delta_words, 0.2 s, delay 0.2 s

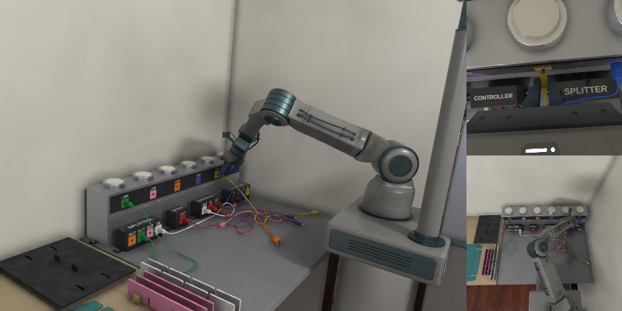R -12 438 1578, -42 87 27, 55 1 83, 12. Camera 573, 2 22 98, 100 -8 0

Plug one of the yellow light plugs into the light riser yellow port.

R left 12 away 8 tipaway 0 close 12
